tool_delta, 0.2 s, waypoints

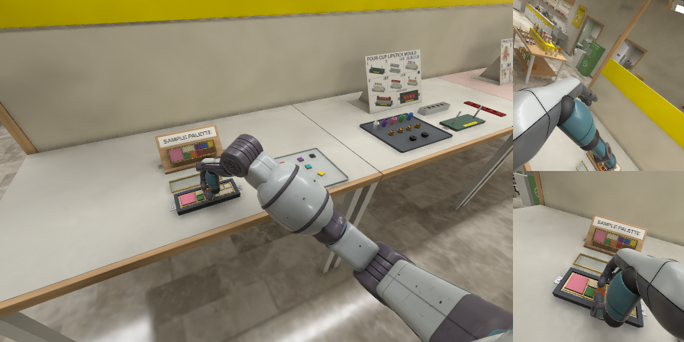R -165 529 515, -30 94 -13, -39 0 92, 6, tips 24 38 133, 27 74 136, 9 55 79. L -281 -15 328, 15 44 89, 99 0 -16, 119, tips 21 14 152, 30 -130 154, 6 -130 154. Head -23 40. Camera 565, 0 65 76, 100 0 0

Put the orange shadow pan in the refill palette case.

R499500501500500500494t501507497i501494497m500500500 L500500500499501501500t500500500i500500500m500500500
